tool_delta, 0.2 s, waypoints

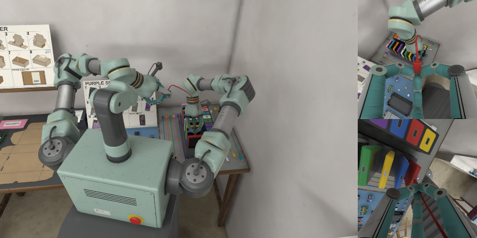R 95 806 847, 11 96 -27, 1 -27 -96, 0, tips 0 -6 146, 6 4 148, -6 5 148. L -47 553 776, 61 70 37, 75 -36 -56, 12, tips 0 16 133, 14 -8 133, -9 -5 130. Base. Camera 1002, 1 66 75, 100 -2 0

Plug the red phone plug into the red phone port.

R501495514500500499500t500508495i487493492m514491490 L500500500501500499488t500496498i496505497m500500500 B500500500
